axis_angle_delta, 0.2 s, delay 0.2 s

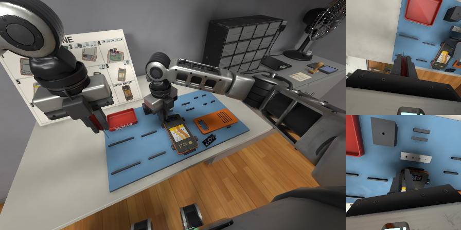R 443 -67 34, 0 0 -100, 50 -86 0, 11. L 348 107 155, 0 0 -100, 16 -99 0, 12. Base. Head -15 47. Camera 117 -20 405, 65 -17 -74, -26 -97 0

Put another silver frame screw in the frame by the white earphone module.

right position: 0.8 -0.3 2.6; rotation: 0.00 0.00 1.00 9.7
left position: 0.0 0.0 0.0; gripper: 0.0
base: 0.0 0.0 0.0
head: -0.1 0.0
